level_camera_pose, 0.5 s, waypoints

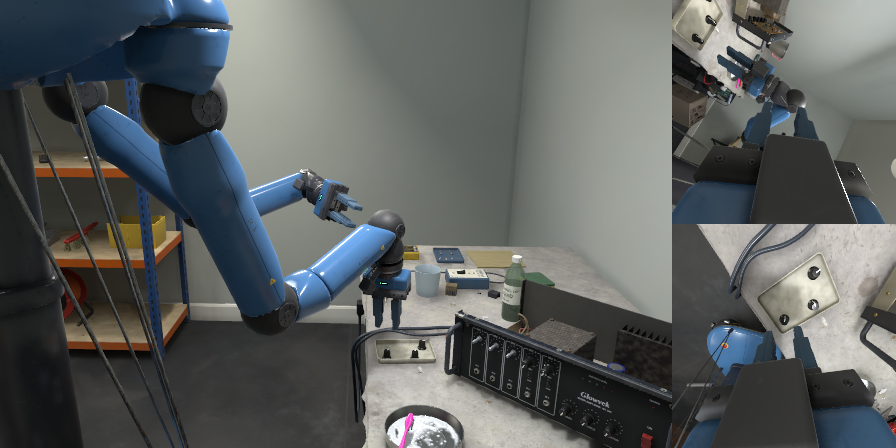R 112 549 1097, 5 99 10, 93 -1 -36, 28. L 38 355 1269, 53 17 -83, 34 -94 3, 34. Base. Camera 1393, 0 28 96, 100 0 0
R528637524505599510593499464028 L509589567553517417534406503034 B500500500

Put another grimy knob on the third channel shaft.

R528654525500600500595500469028
